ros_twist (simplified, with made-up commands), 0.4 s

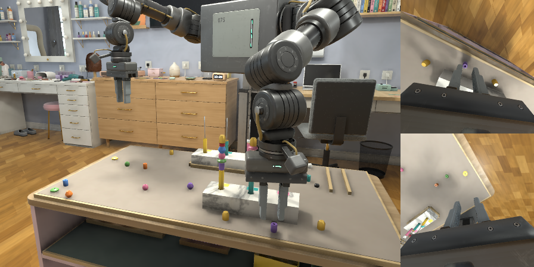R 543 -152 214, 0 0 -100, 0 -100 0, 32. L 618 452 54, 0 0 -100, 60 -80 0, 24. Base. Camera 1111 703 355, -72 -65 -25, -67 74 0

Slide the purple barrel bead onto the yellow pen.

right_twist: {linear: {x: 0.000, y: 0.000, z: 0.000}, angular: {x: 0.00, y: 0.00, z: 0.00}}
right_gripper: {position: 0.032}
left_twist: {linear: {x: -0.007, y: 0.014, z: -0.037}, angular: {x: 0.00, y: 0.00, z: 0.00}}
left_gripper: {position: 0.024}
cmd_vel: {linear: {x: 0.000, y: 0.000}, angular: {z: 0.000}}
